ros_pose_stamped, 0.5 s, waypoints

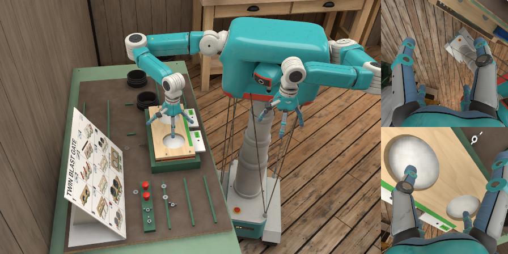R 302 -401 109, 2 -6 -100, -94 -33 0, 126, tips 0 -71 124, 96 0 108, 0 71 124, -92 0 112. L 418 27 294, 0 0 -100, 0 -100 0, 126, tips 0 73 123, 73 0 123, 0 -73 123, -73 0 123. Base. Camera 1444 -151 1135, -74 -11 -67, -16 99 2
right_pose: {position: {x: 0.3025, y: -0.4010, z: 0.1093}, orientation: {x: 0.815, y: -0.579, z: 0.026, w: 0.021}}
right_gripper: {position: 0.1261}
right_thumb: {thumb_x: 0.0000, thumb_y: -0.0710, thumb_z: 0.1238}
right_index: {index_x: 0.0958, index_y: 0.0000, index_z: 0.1085}
right_middle: {middle_x: 0.0000, middle_y: 0.0708, middle_z: 0.1237}
right_ring: {ring_x: -0.0921, ring_y: 0.0000, ring_z: 0.1121}
left_pose: {position: {x: 0.4184, y: 0.0268, z: 0.2940}, orientation: {x: 1.000, y: 0.000, z: -0.001, w: 0.000}}
left_gripper: {position: 0.1261}
left_thumb: {thumb_x: 0.0000, thumb_y: 0.0727, thumb_z: 0.1231}
left_index: {index_x: 0.0728, index_y: 0.0000, index_z: 0.1231}
left_middle: {middle_x: 0.0000, middle_y: -0.0728, middle_z: 0.1231}
left_ring: {ring_x: -0.0728, ring_y: 0.0000, ring_z: 0.1231}
base: {forward: 0.0000, left: 0.0000, turn_left: 0.000}

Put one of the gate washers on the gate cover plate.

right_pose: {position: {x: 0.3012, y: -0.4088, z: 0.1117}, orientation: {x: 0.801, y: -0.598, z: 0.025, w: 0.022}}
right_gripper: {position: 0.1075}
right_thumb: {thumb_x: 0.0000, thumb_y: -0.0597, thumb_z: 0.1232}
right_index: {index_x: 0.0959, index_y: 0.0000, index_z: 0.1084}
right_middle: {middle_x: 0.0000, middle_y: 0.0600, middle_z: 0.1233}
right_ring: {ring_x: -0.0954, ring_y: 0.0000, ring_z: 0.1089}
left_pose: {position: {x: 0.4184, y: 0.0269, z: 0.2942}, orientation: {x: 1.000, y: 0.000, z: -0.001, w: 0.000}}
